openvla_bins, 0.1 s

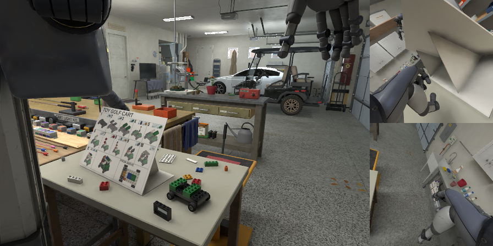R 218 -125 381, -1 97 25, 92 -9 39, 96, tips 15 -12 123, 21 106 124, 4 106 125, -13 107 122, -28 104 102. L -290 93 1128, 23 96 -16, -37 24 90, 15, tips 18 -26 106, 17 -68 108, 6 -43 74, -10 -40 66, -21 -39 59. Base. Camera 458, 1 -97 -25

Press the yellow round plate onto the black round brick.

128 128 128 128 128 128 255 128 128 128 128 128 128 128 128 128 128 128 128 128 128 128 106 131 136 135 124 132 39 128 128 128 128 128 128 128 128 128 128 128 128 128 128 128 128 128 128
